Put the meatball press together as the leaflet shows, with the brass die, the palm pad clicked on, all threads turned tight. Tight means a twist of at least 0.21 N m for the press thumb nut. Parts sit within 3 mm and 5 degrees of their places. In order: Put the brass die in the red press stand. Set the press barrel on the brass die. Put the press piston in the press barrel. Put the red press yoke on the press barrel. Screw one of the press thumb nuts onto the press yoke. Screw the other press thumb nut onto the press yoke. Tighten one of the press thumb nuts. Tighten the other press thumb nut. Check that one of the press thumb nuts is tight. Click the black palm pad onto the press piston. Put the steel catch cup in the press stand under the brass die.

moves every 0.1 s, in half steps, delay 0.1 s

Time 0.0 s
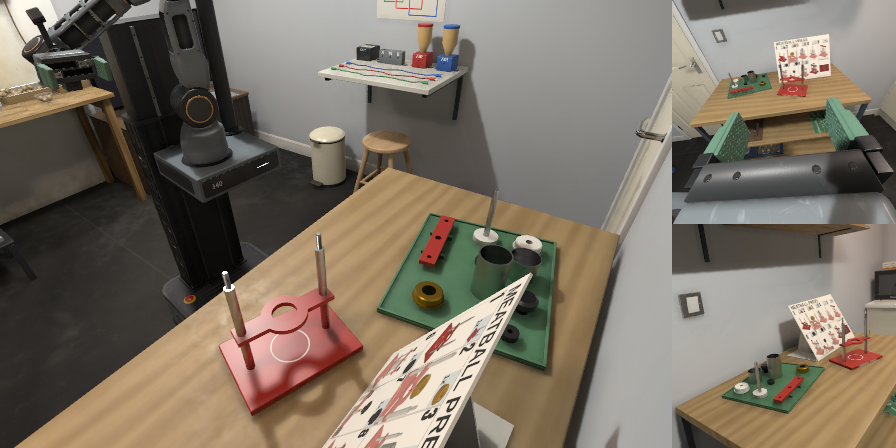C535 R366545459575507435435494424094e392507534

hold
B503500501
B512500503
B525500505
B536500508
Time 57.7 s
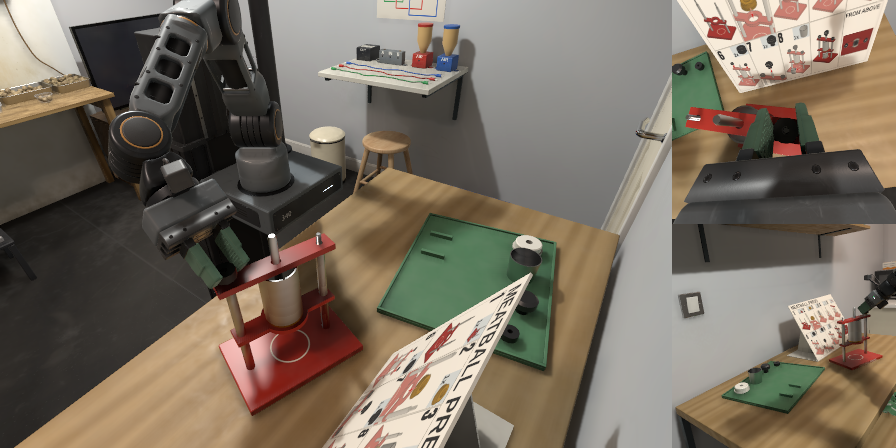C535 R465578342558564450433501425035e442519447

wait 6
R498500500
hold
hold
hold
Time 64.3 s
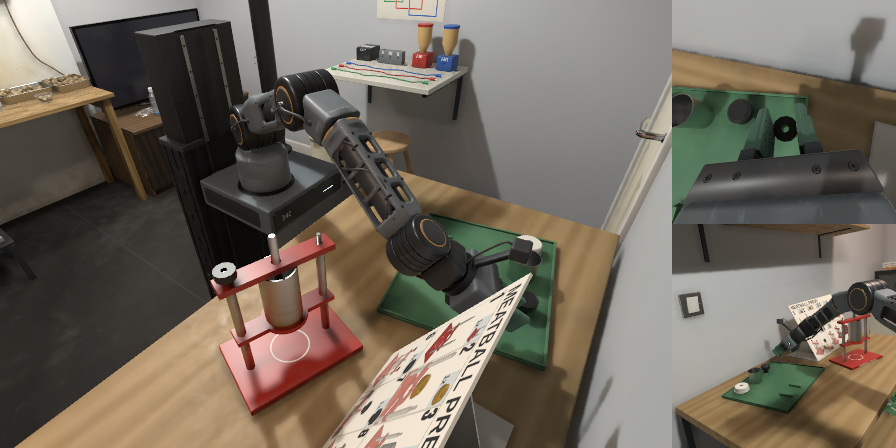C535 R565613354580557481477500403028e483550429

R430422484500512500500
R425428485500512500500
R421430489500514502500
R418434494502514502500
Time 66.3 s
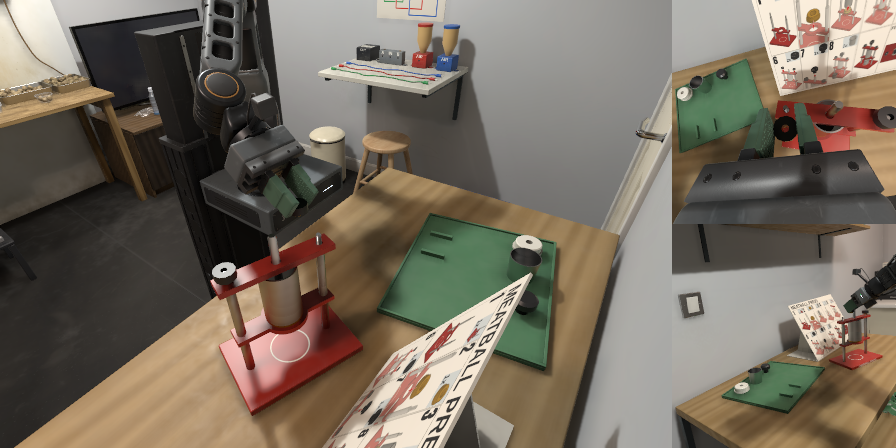C535 R486570367561557445433500425028e447508472

hold
hold
R514502488
R528504476
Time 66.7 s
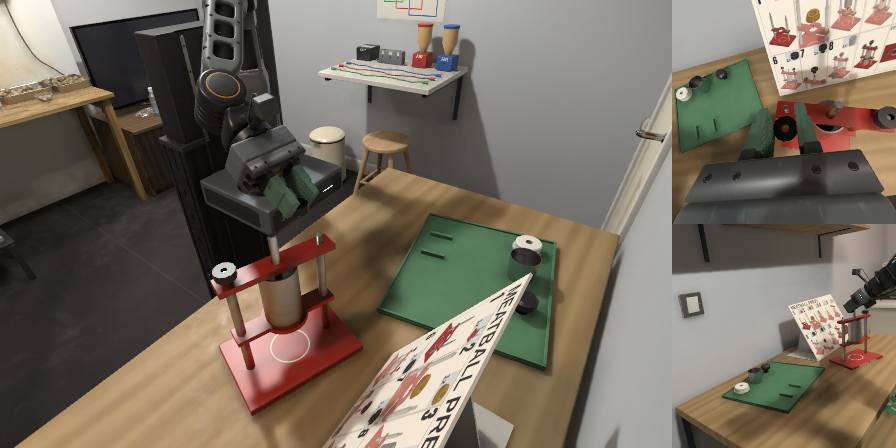C535 R486570367561557445433500425028e447508472

R532510470
R530516474
R518520484500500498500
R505520495
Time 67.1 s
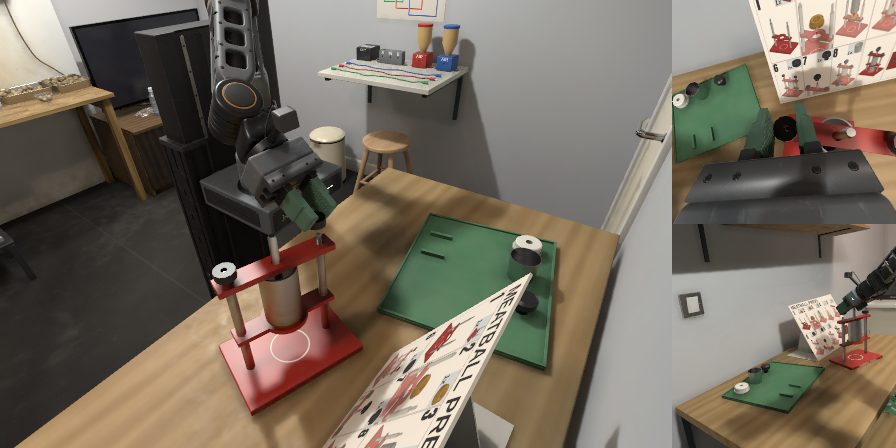C535 R493573362561558446434500425028e449510466

R498516500
R500514500
R500516500
R500514500
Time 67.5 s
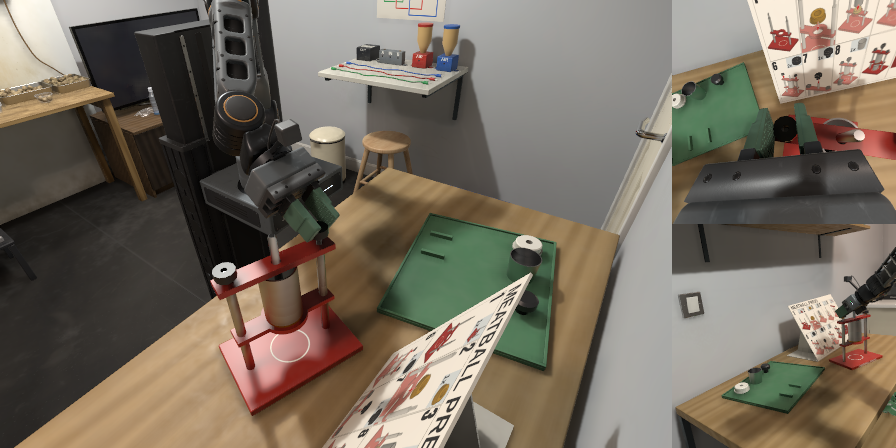C535 R493576361561557446433500425028e449511464

R500508500
hold
hold
R500500500500500500515
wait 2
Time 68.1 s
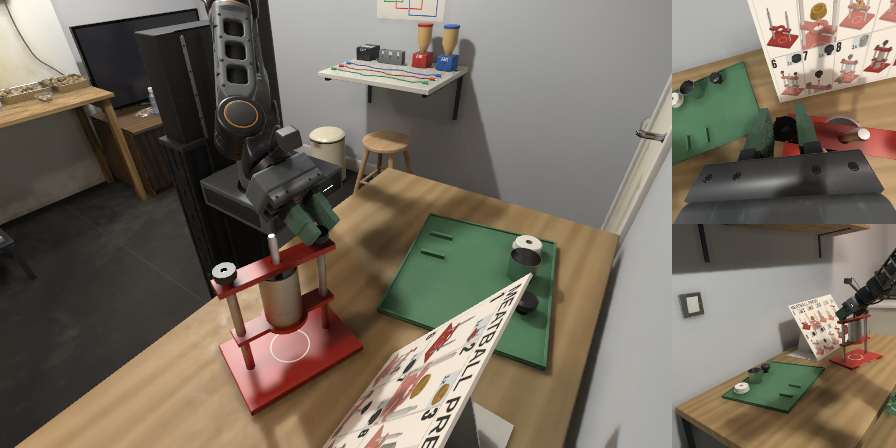C535 R493578361561557446433500425028e449511463

hold
hold
hold
hold
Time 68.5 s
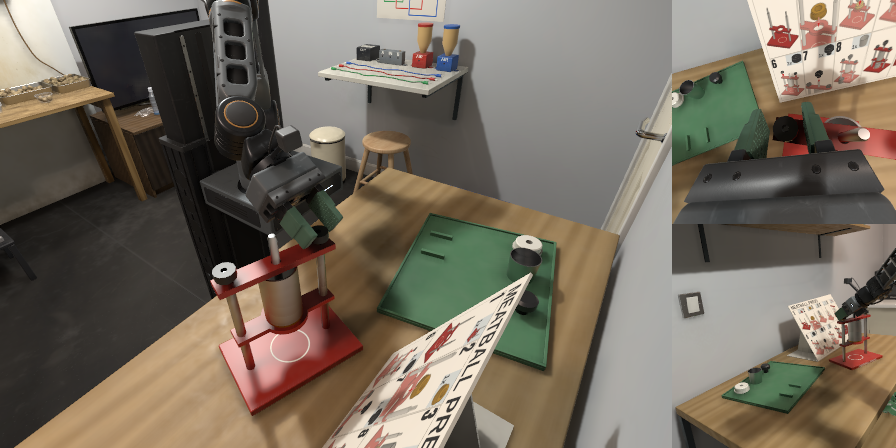C535 R493578361561557446433500425043e449511463

hold
R486486512
R476474525500498500500
R488472527501488504500
R510478518503478508500
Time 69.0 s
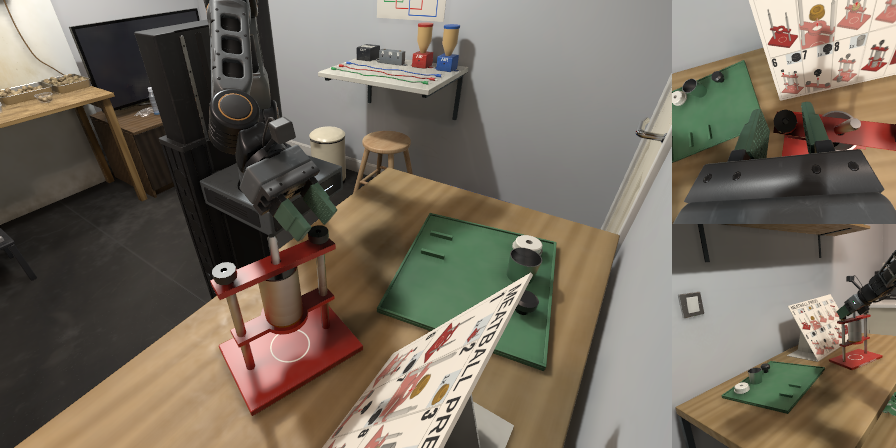C535 R490575364562557446434500425043e448510467

R525488508504472513500
R532494504506468515500
R532496501508468517500
R530496502508468517500
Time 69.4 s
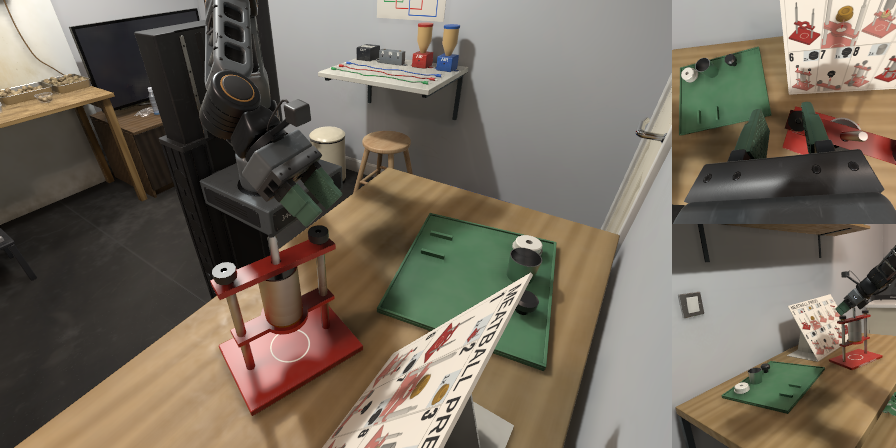C535 R494572367566564460450497413043e449510465

R522494503507470519500
R518494503509472521500
R510494501509476525500
R504494501508478527500
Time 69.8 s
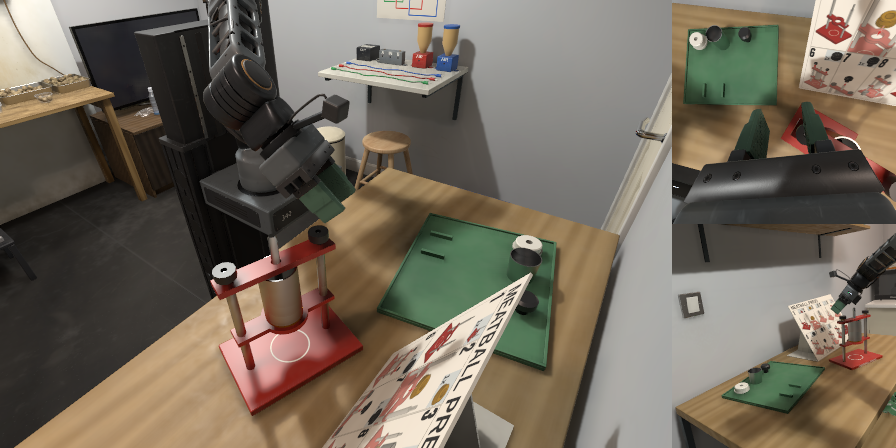C535 R500570367562576480472497404043e451513458

R498494500510482530500
R492498497510484532500
R486500496508488531500
R483502494507492533500
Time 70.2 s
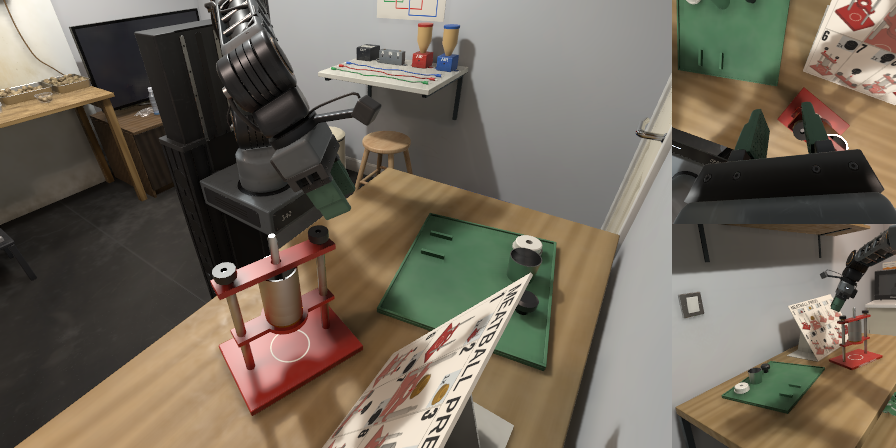C535 R499569367545589493487499401043e455516452

R481508491505494535500
R479514489505494535500
R477518489503496535500
R479522489503498533500
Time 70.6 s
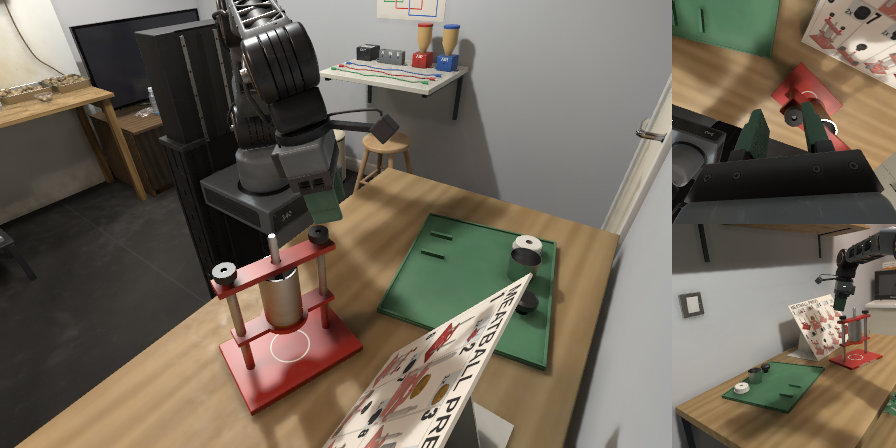C535 R495571365520598499493500400043e458520446

R483518492503500525500
R489510492500500516500
R494504497499500510500
hold
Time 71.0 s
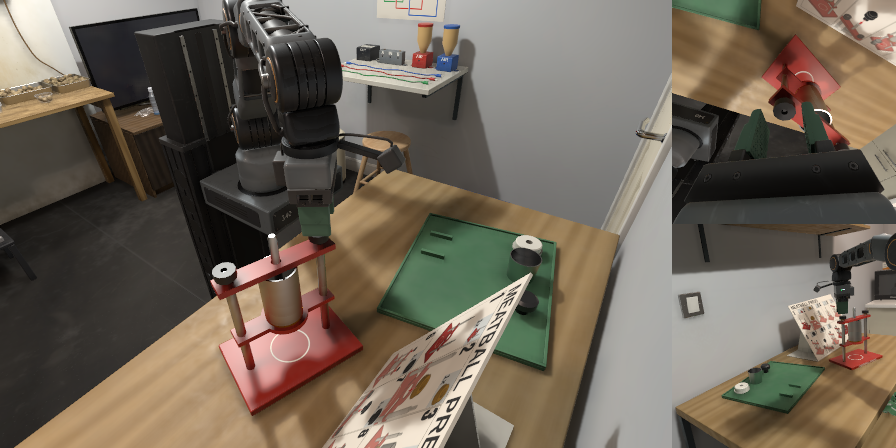C535 R491575363501600500494500400043e461523443

hold
hold
R500500500500454500500
R500500500502410500500
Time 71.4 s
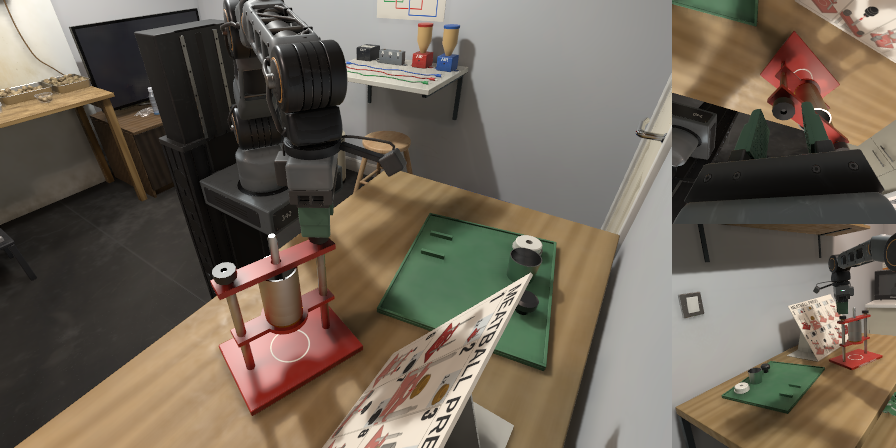C535 R491575363499600500498500400043e462523442

R500500500502394500500
R500500500502394498500
R500500500502394500500
R500500500500394500500
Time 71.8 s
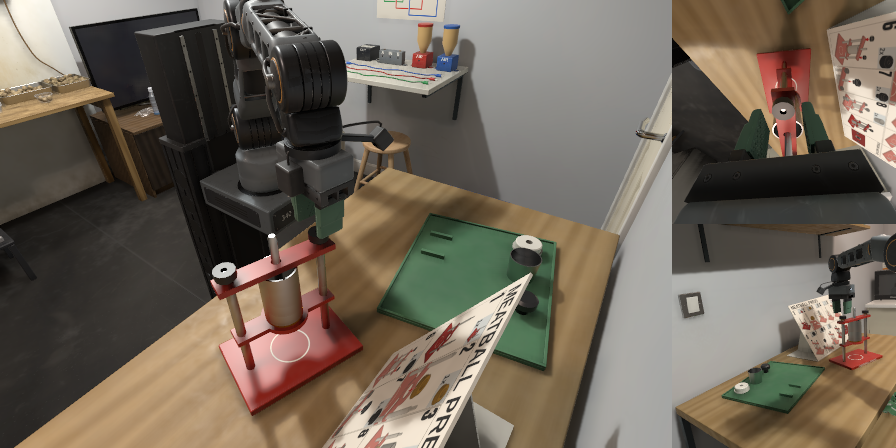C535 R491575363500600501571501429043e462524442

R500500500500394500500
R498500500502394500500
R500500500502394500500
R500500498500394500500
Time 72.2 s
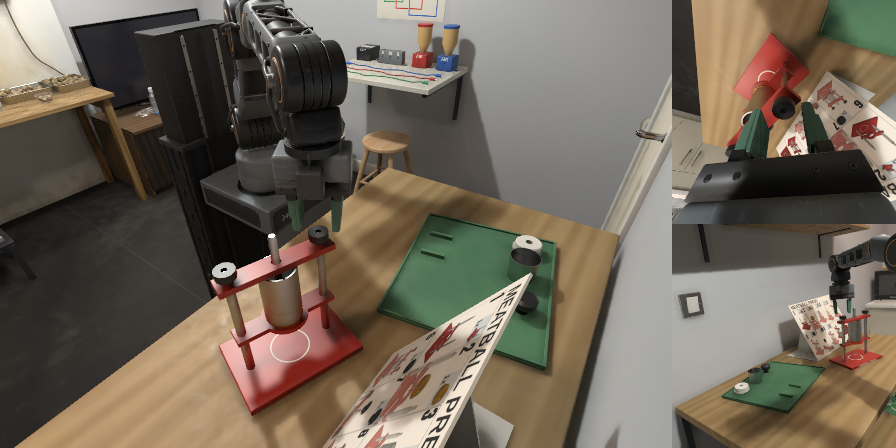C535 R491575363499600500600501503043e462524442

R500500500500394500500
R500500500502394500500
R500500500502394500500
R500500500500394500500
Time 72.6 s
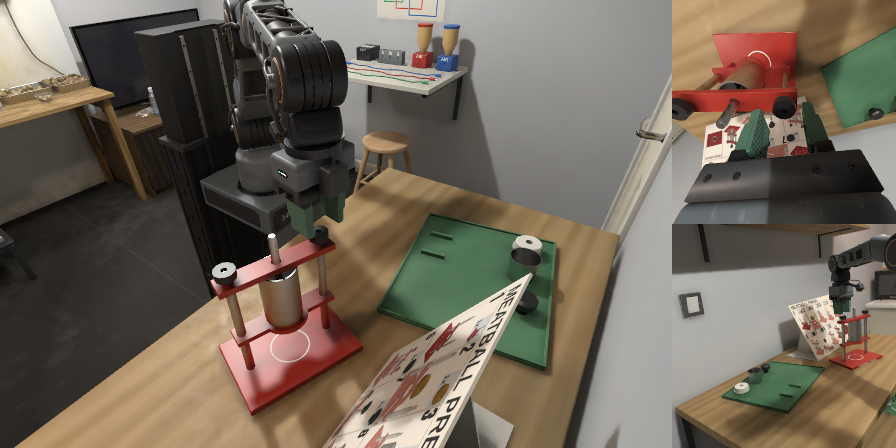C535 R491575363499600500567501575043e462524442

R500500500500392500500
R500500500502394500500
R500500500502394500500
R500500500500394500500
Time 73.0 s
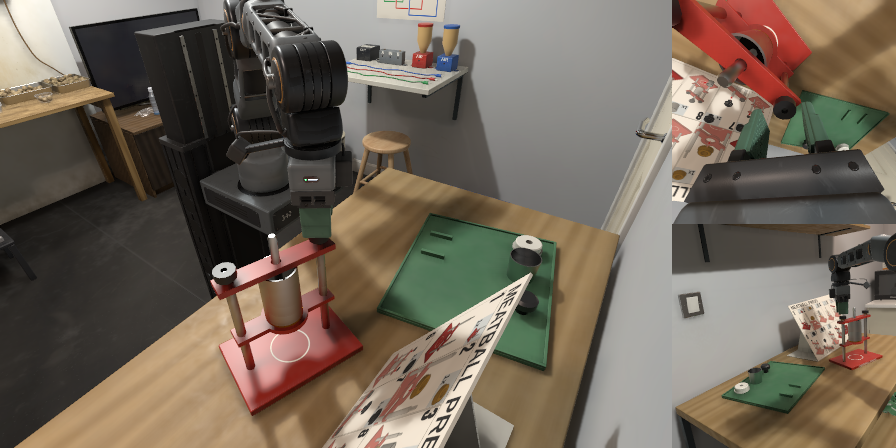C535 R491575363499600500492500600043e462524442

R500500500500394500500
R500500500500394500500
R500500500500392500500
R500498500502394500500
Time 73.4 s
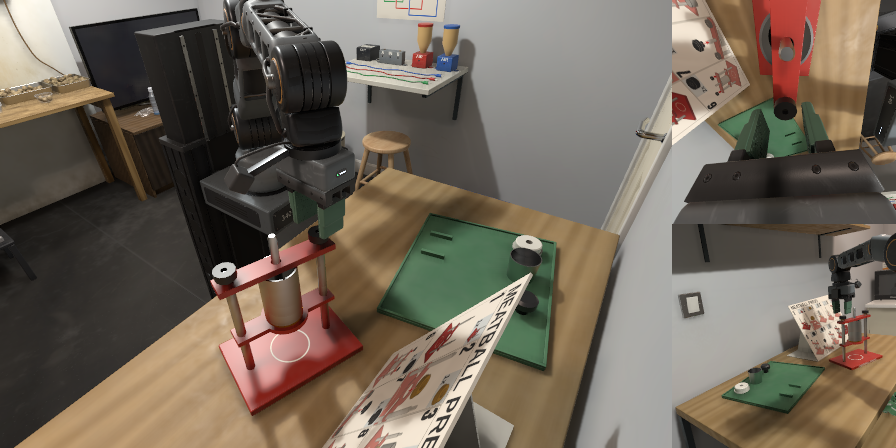C535 R491575363500600499422500562043e462523443

R500498500502394500500
R500502500500400500500
R500514502500438498500
R500526502501480496500
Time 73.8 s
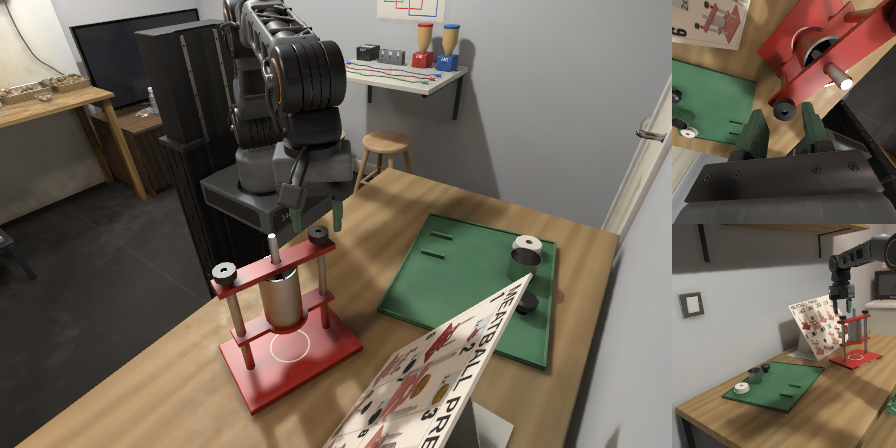C535 R491575363500600499400500492043e462523443

R500530500
R500524500
R500514500
hold
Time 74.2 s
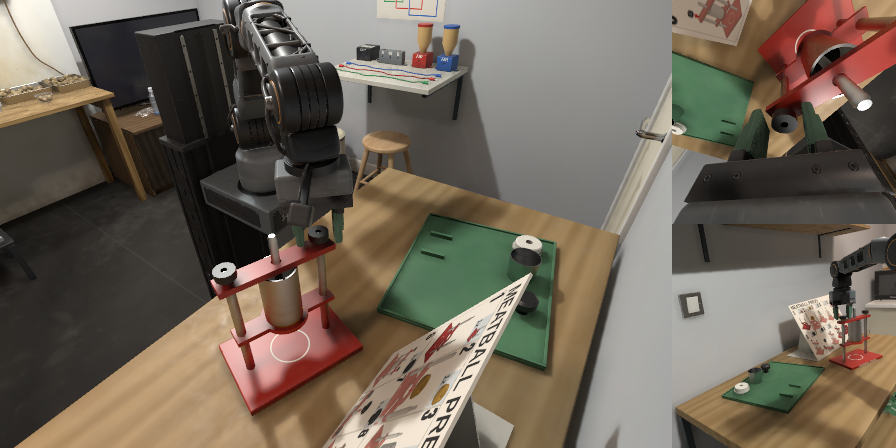C535 R491581363502600500401501489043e461523442

hold
R500498500500500500460
R500500500500500500460
R500500500500500500460
hold
R500500500500500500462
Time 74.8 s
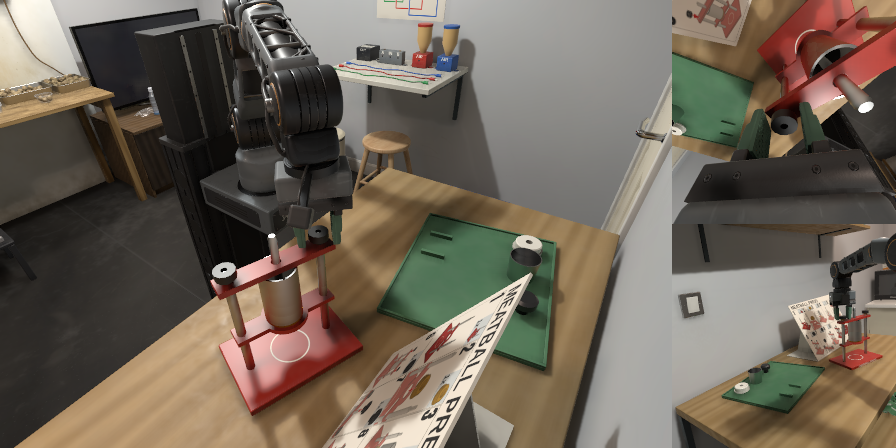C535 R491581363502600500401502489034e461523442

hold
hold
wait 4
R500500500500546500500
R500500500500592500500
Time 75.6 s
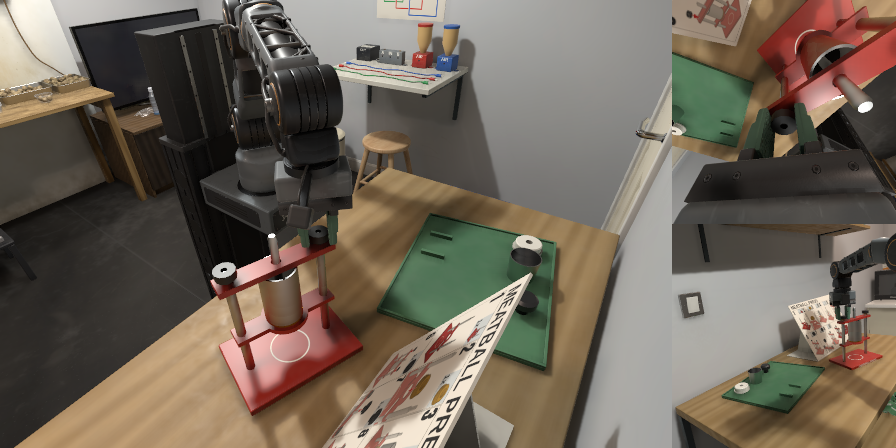C535 R491581363501600500401501489028e461523442

R502500500500606500500
R502500500502608500500
R502500500502608498500
R502500500502608498500
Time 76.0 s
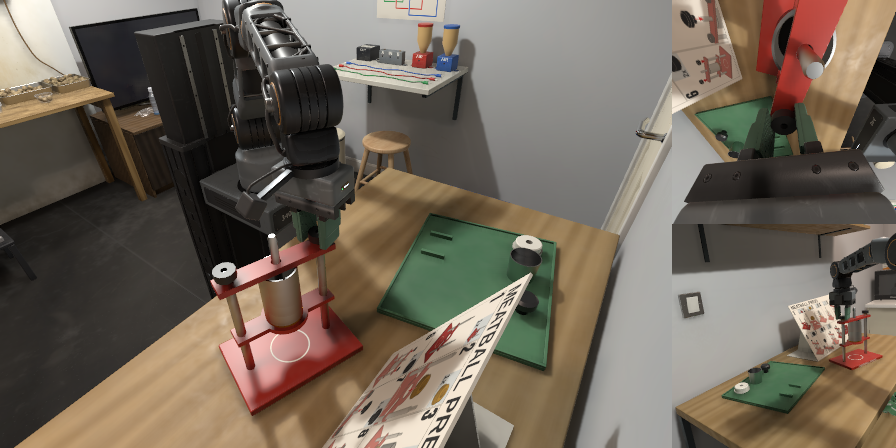C535 R491581363501600499420501560028e461523443

R502500498502608500500
R502500498500608500500
R502500498500608500500
R502500498502608500500
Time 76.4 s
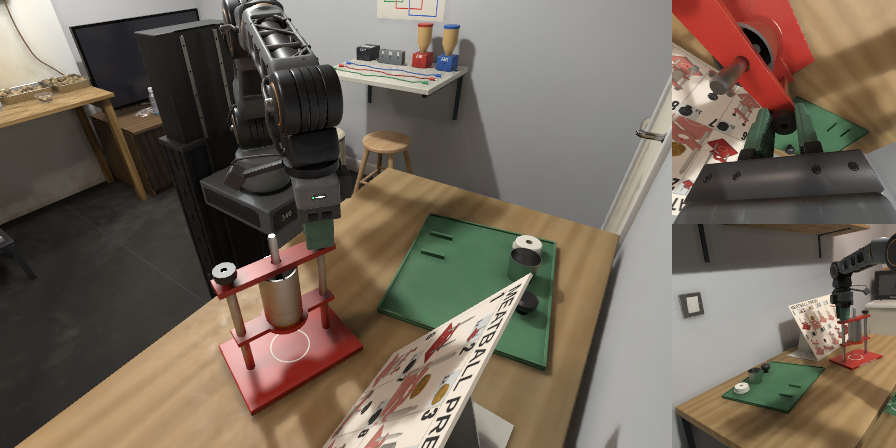C535 R491581363501600499490501599028e461523443

R502500498502610500500
R502500498500608498500
R502500498500608498500
R500500498502608500500
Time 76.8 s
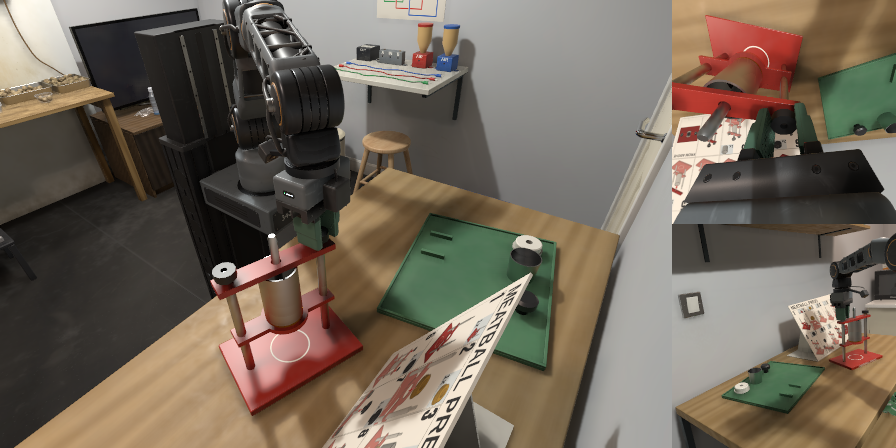C535 R491581363501600500566500575028e461523443

R500500500502608500500
R500498500502608498500
R502498500502608498500
R502498500502610498500
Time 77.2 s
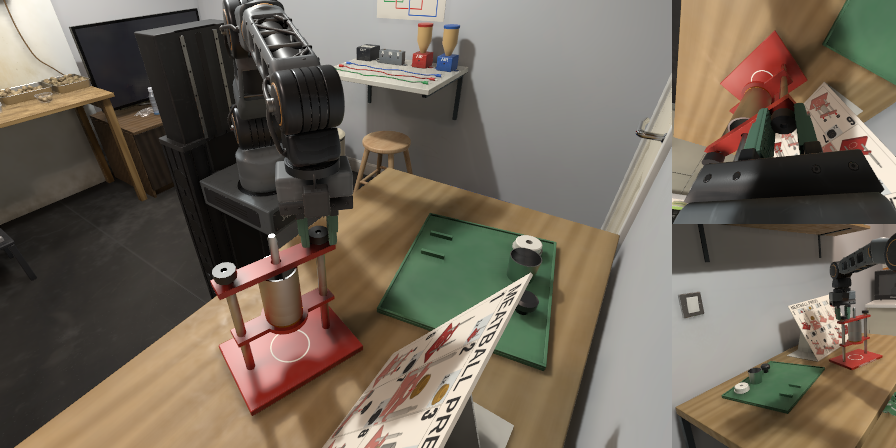C535 R491581363501600500600499502027e461523442

R502498500502610498500
R502498500500608498500
R502498498500608498500
R502498498500608498500
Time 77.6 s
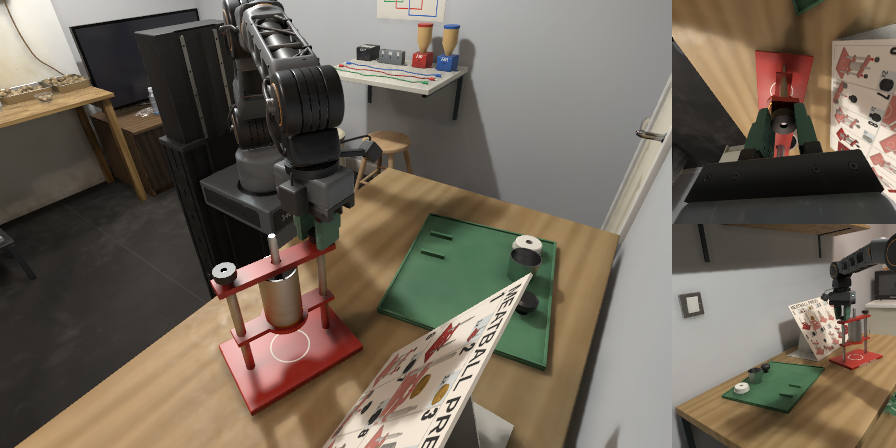C535 R491581363501600500569499427027e461523442

R502498498500610498500
R502498498500608498500
R502498498500608498500
R502498498500608498500
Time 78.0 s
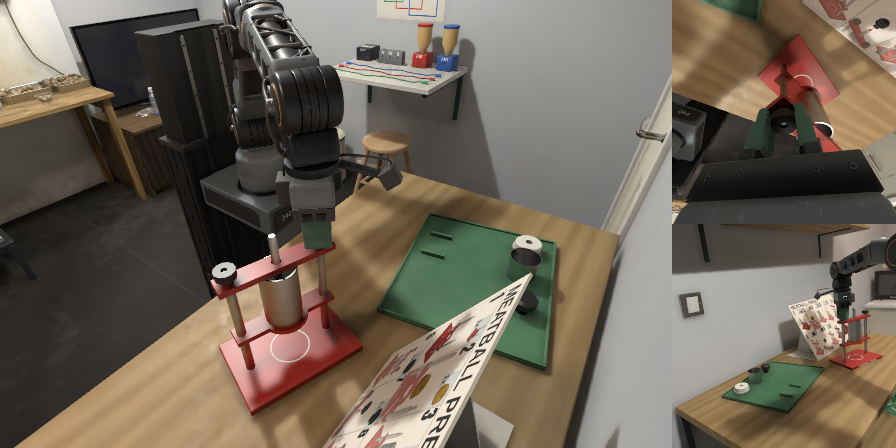C535 R491582363501600500493500400027e461523442

R502498498500608498500
R502498498500602498512
R502498498500564498500
hold
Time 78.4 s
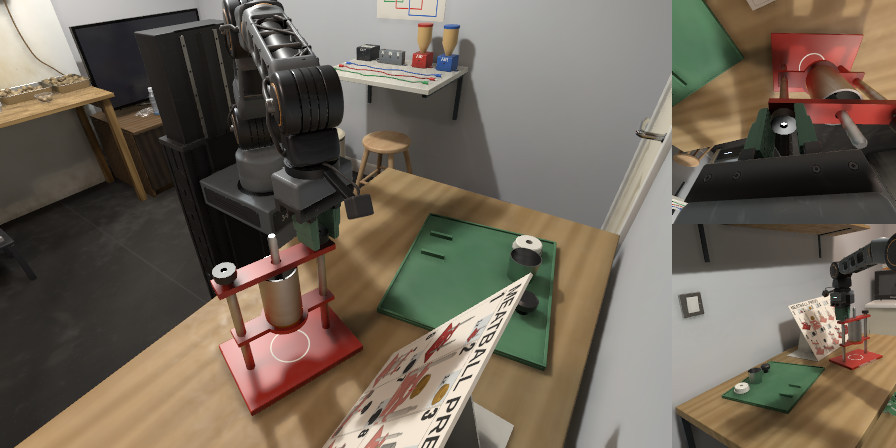C535 R491582363501600500423500436027e461523443

R502498498500502498500
hold
hold
R498500500500492500500
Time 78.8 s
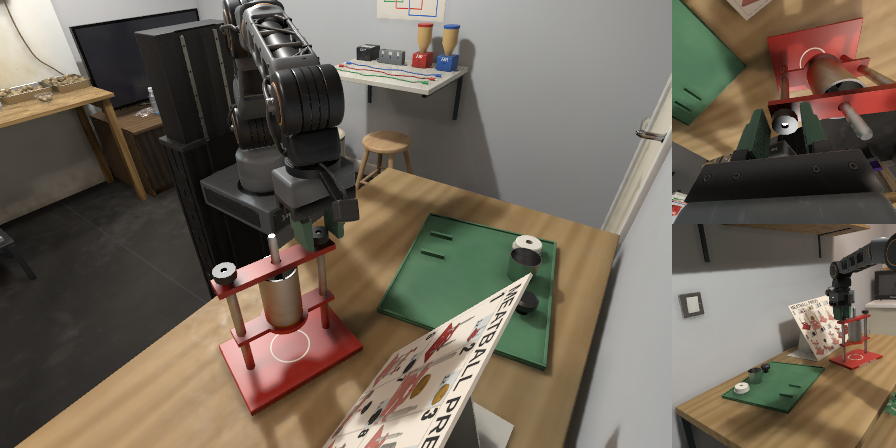C535 R491581363502600500418501443039e461523442

R498500500500454500500
R500500500500414500500
R500500500498396500500
R500500500498392500500
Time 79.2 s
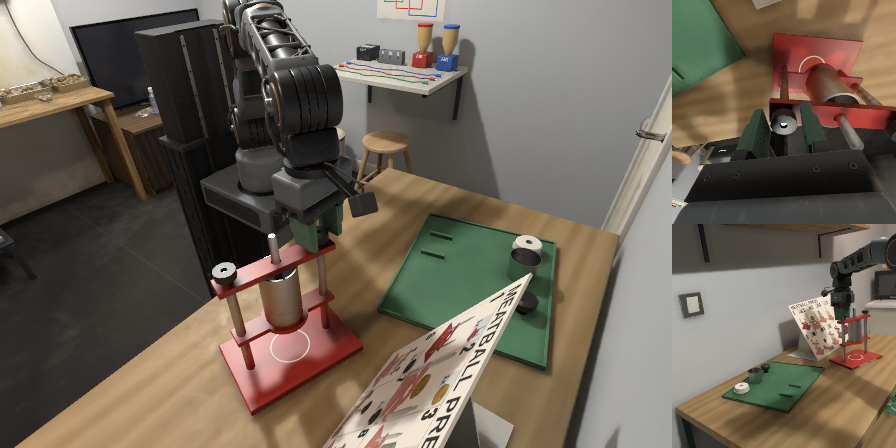C535 R491581363502600500442501419039e461524442

R500500500498392500500
R500500500500390500500
R500500500500390500500
R500500500498392500500
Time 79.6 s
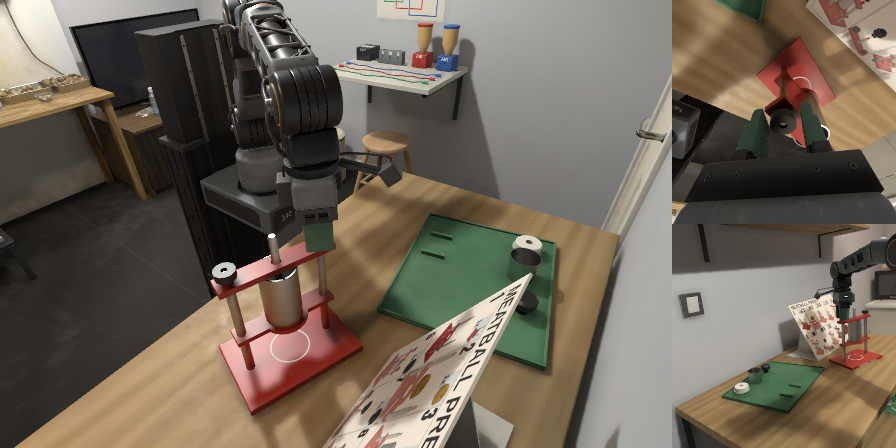C535 R491581363502600500521500402039e461524442

R500500500498392500500
R500498500498394500500
R500500500500392502500
R500500500500392502500
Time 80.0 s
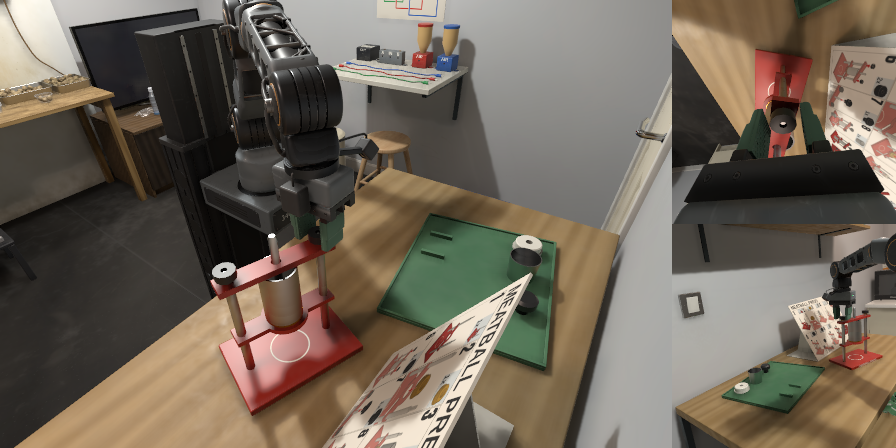C535 R491581363502600500586498449039e461523442

R500500500498392500500
R500500500498392500500
R500500500500394500500
R500500500500392500500
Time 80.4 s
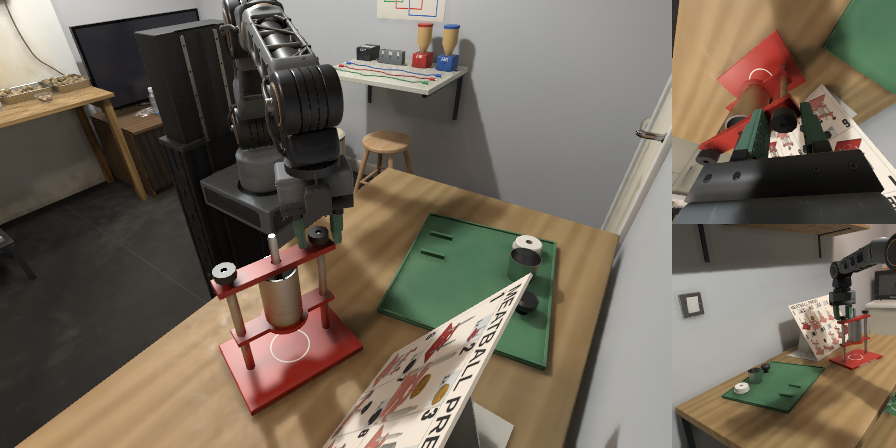C535 R491581363501600500596499529039e461523442

R500500500498392500500
R500498500498394500500
R500500500498392500500
R500502500498392502500
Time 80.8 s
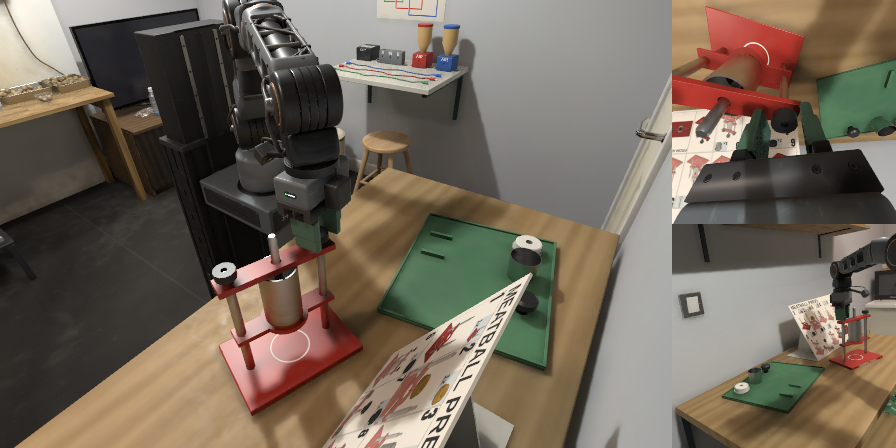C535 R491581363501600500544500590039e461523442

R500500500498392502500
R502500500500394500500
R500500500500392500500
R498500500498392500500
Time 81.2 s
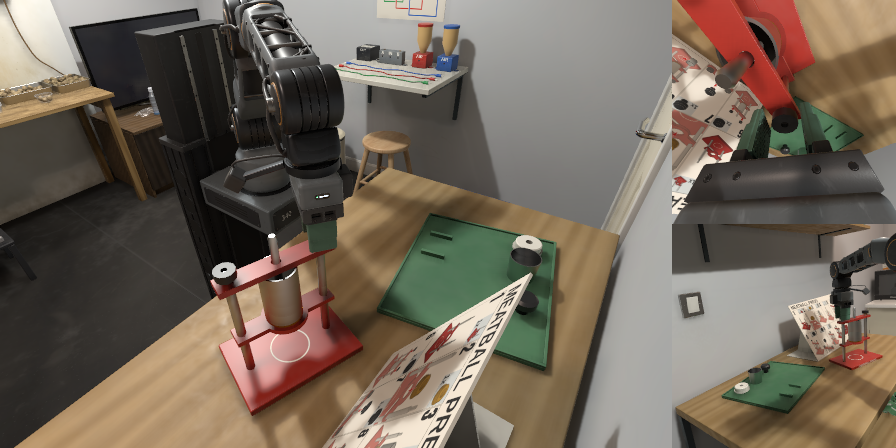C535 R491581363501600500464501593039e461523442

R500498500498390500500
R500500500498392500500
R500500500498394500500
R500500500498400502500
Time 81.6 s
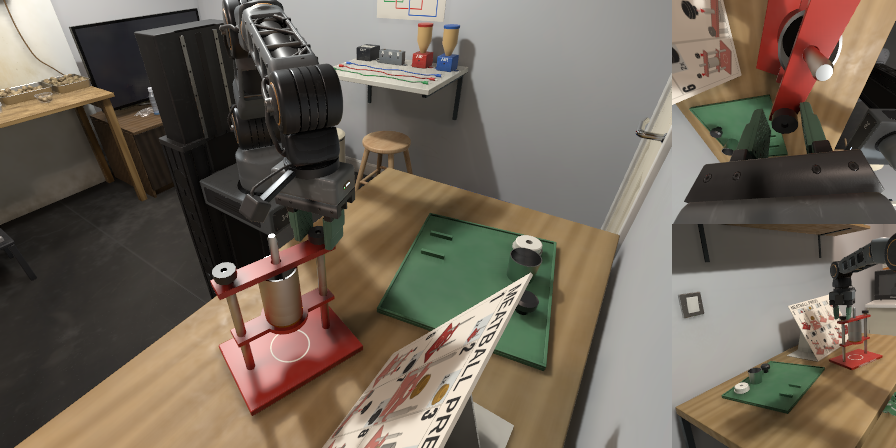C535 R491581363502600499407502536039e461523442

R500500500500438502500
R500502500500480500500
R500502500
R500500500500500500500
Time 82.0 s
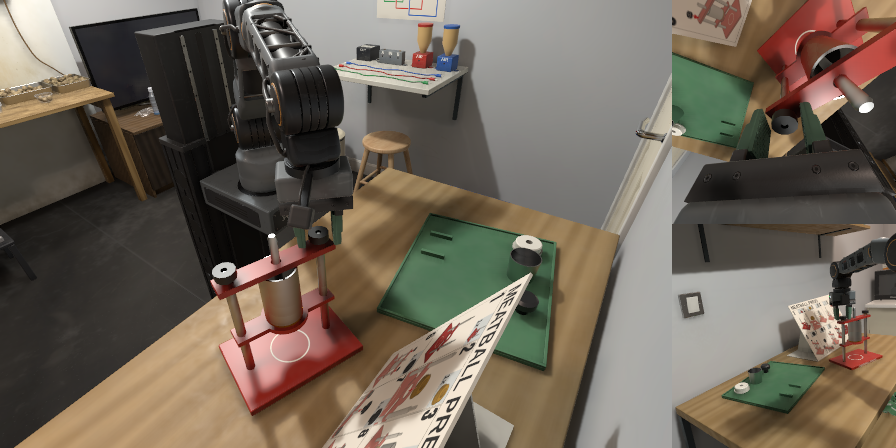C535 R491582363501600499401501489039e461523442

hold
R500500500500500500461
hold
hold
hold
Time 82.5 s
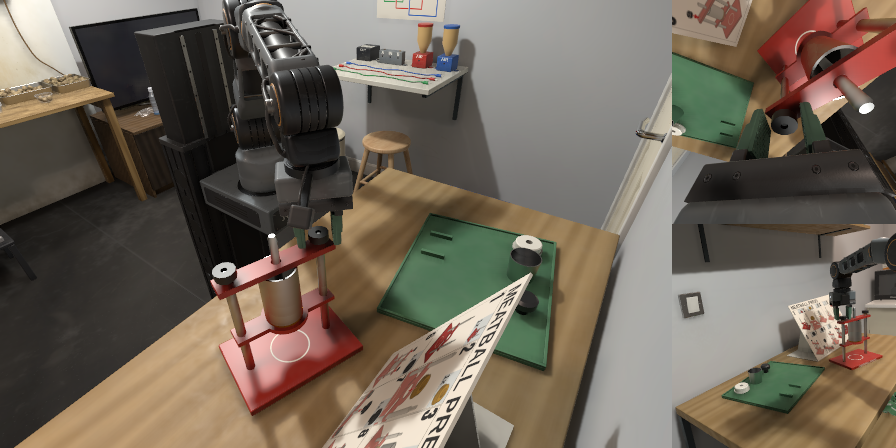C535 R491581363502600499401501488039e461523443

hold
hold
hold
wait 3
R500500500500546500500
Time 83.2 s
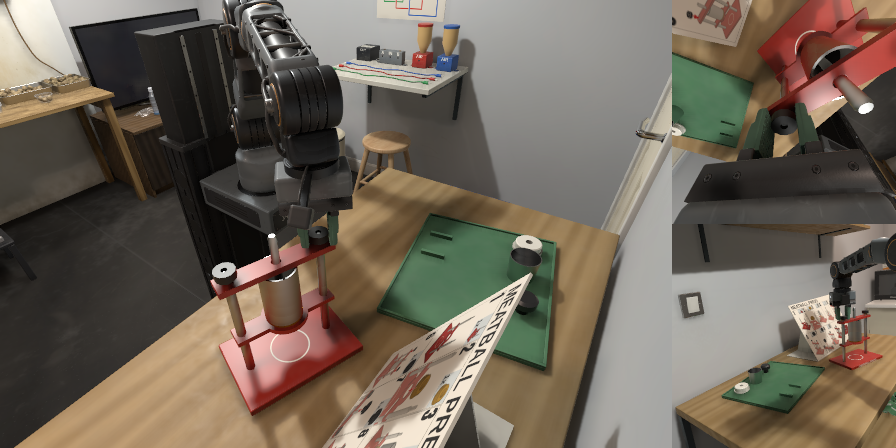C535 R491582363502600499401501489029e461523443

R500500500502592498500
R502500500502606498500
R502500500502606498500
R502500500500608498500
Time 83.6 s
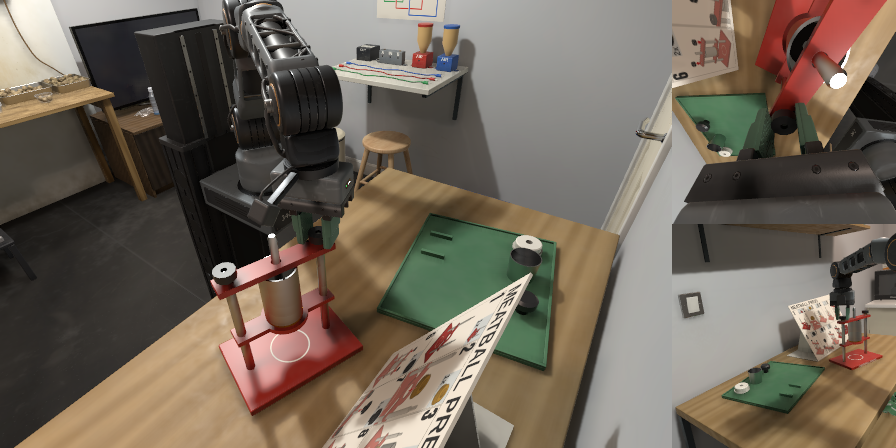C535 R491582363501600499409502542029e461523442

R502500500500610498500
R502500500502610498500
R502500498502608498500
R502500498502608498500
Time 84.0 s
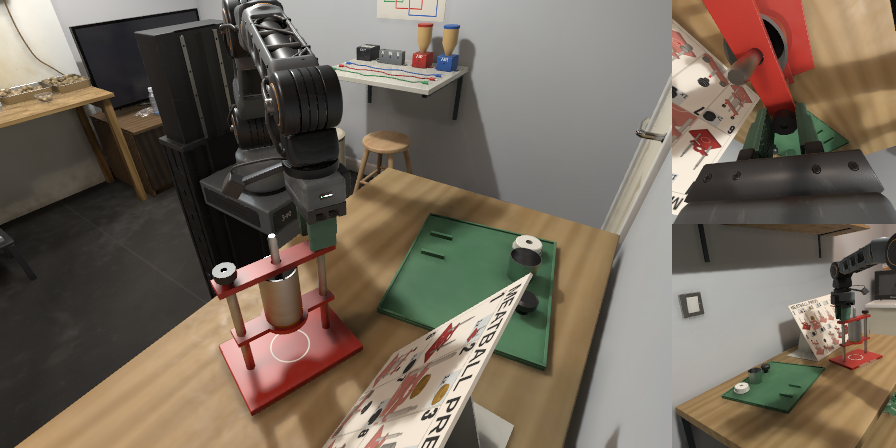C535 R491582363501600499470501595029e461523443

R502500498500608498500
R502500498500608498500
R502500498502608498500
R502500498502610498500
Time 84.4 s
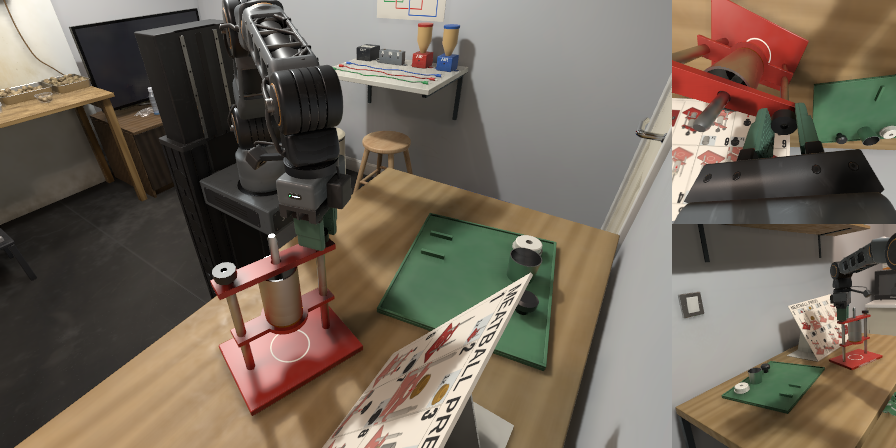C535 R491582363501600499549501587029e461523443

R503500496500608498500
R503500496500608498500
R503500496500608498500
R503500496501608496500
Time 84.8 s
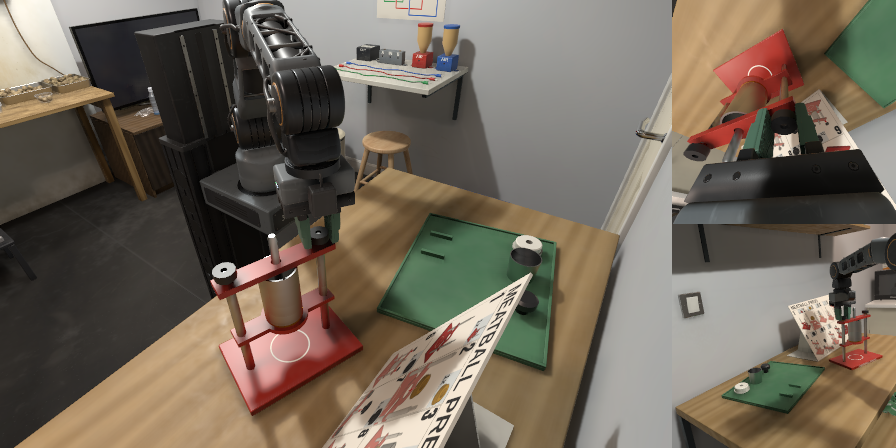C535 R491582364500600499598500522029e461523443

R501500496501608496500
R501500496500608498500
R501498496500610498500
R501498496500608498500
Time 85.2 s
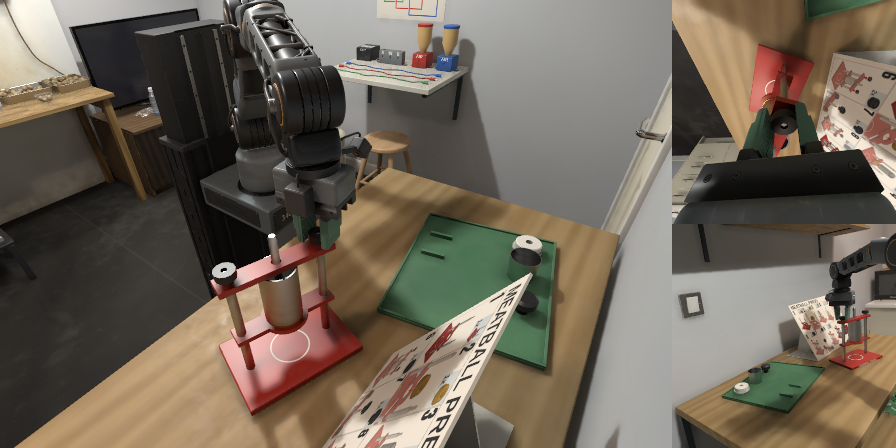C535 R491582364500600499582500443029e462523443

R500498498500608498500
R500498498500608498500
R500498498500608498500
R500498498500610498500
